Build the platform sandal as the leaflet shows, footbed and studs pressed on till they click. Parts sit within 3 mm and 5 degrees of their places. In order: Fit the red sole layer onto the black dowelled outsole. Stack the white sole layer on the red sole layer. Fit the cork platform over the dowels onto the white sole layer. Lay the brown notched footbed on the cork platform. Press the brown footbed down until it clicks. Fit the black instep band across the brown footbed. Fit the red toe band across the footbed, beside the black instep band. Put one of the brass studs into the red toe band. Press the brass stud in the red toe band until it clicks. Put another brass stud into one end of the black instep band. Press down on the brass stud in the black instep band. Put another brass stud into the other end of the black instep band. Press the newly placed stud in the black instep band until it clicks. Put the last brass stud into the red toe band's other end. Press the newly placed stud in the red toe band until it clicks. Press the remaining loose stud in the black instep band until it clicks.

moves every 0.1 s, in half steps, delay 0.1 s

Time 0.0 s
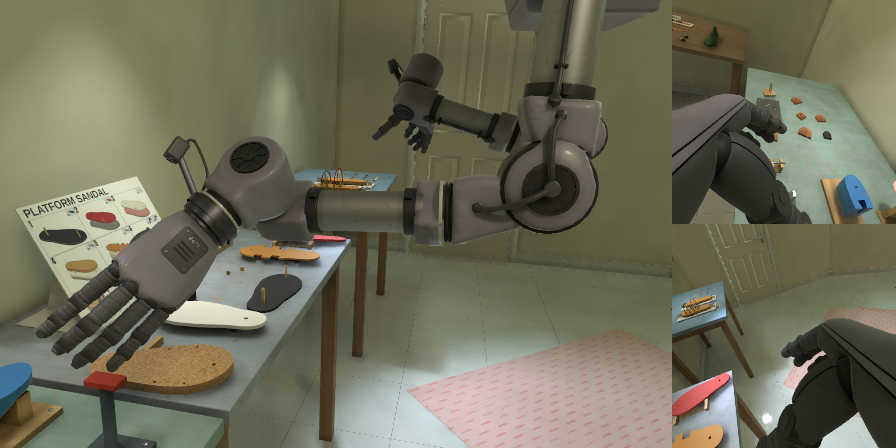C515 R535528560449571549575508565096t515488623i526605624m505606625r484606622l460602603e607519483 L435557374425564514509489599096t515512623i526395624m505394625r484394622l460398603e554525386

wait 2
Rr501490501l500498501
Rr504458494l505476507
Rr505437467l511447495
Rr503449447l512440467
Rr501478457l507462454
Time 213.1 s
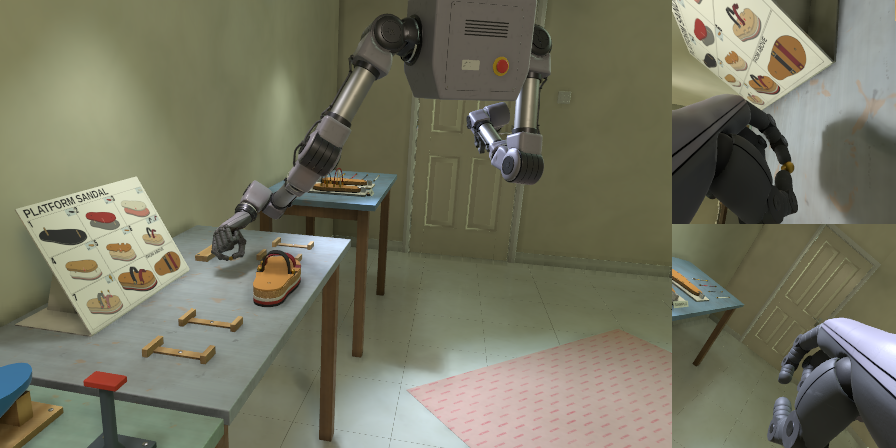C515 R635553724504591541511459591005t516532608i522561609m505544574r489540566l473538559e632551608 L430619591523580444585511551000t515465608i522445610m505457567r488459559l473461554e490542579

L513482497488526474500
L511482496488526474500
L512480495486526473500
L512480495486524473500
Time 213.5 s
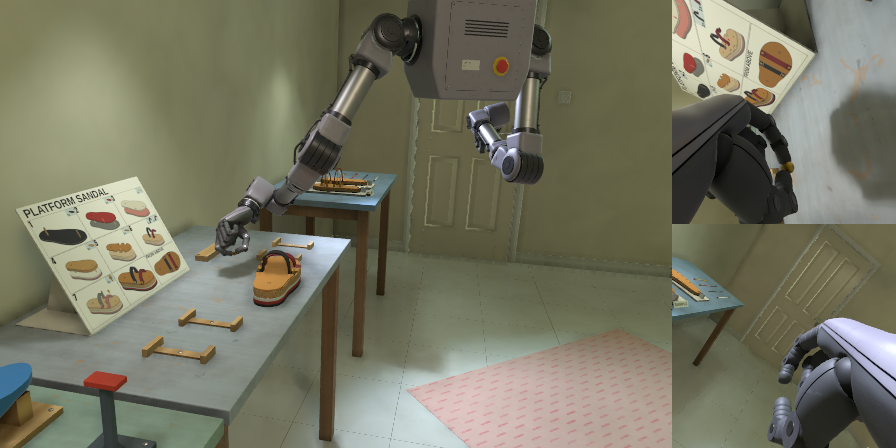C515 R635553724504591541511459591005t516532608i522561609m505544574r489540566l473538559e632551608 L432614589525569432594499534000t515465608i522445610m505457567r488459559l473461554e490541575

L514482496486524473500
L515482494486524473500
L515482494488524474500
L514482493486526473500
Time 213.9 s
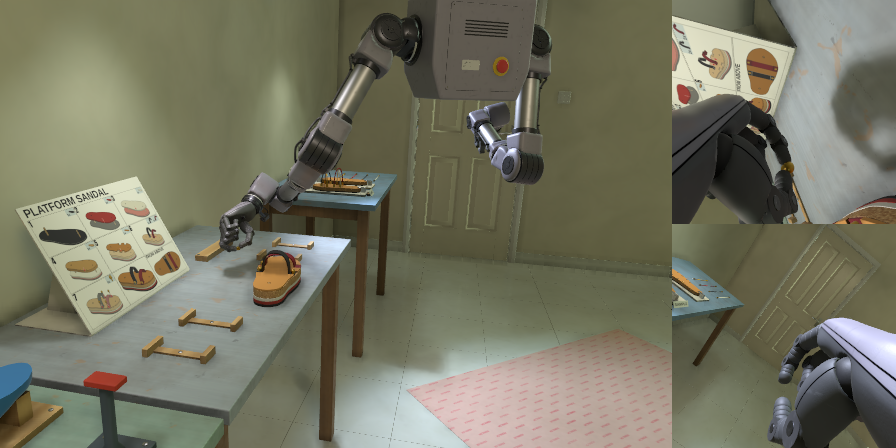C515 R635553724504591541511459591005t516532608i522561609m505544574r489540566l473538559e632551608 L435610588524557421597482517000t515465608i522445610m505457567r488459559l473461554e491540572

L514482493485524474500
L515482494485524474500
L515484494485524474500
L515484494485524474500
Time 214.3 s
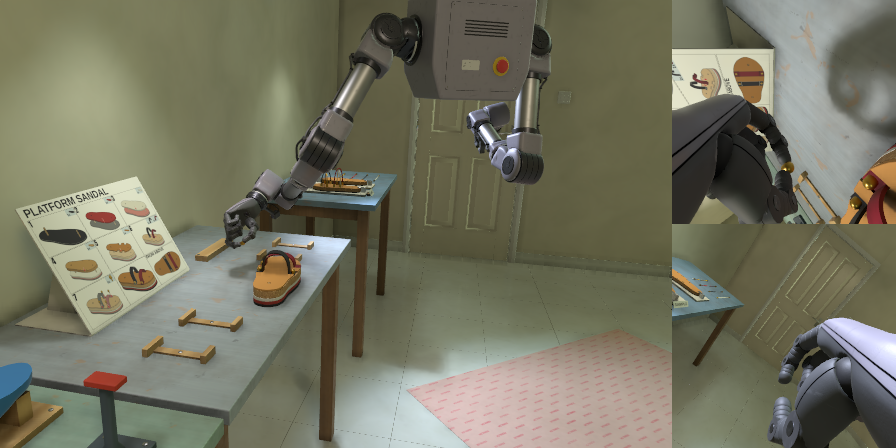C515 R635553724504591541511459591005t516532608i522561609m505544574r489540566l473538559e632551608 L438606586519545413594467504000t515465608i522445610m505457567r488459559l473461554e491538568

L516482493485526474500
L516484493485526474500
L516484493485524474500
L518484494483524473500
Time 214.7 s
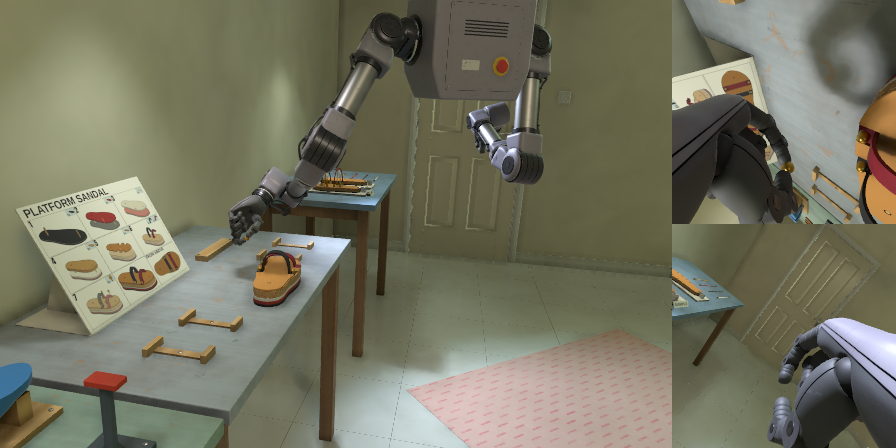C515 R635553724504591541511459591005t516532608i522561609m505544574r489540566l473538559e632551608 L441601584508531405585448491000t515465608i522445610m505457567r488459559l473461554e493538565

L518484494483524473500
L518486494483524476500
L516486493483524476500
L516488493483524476500
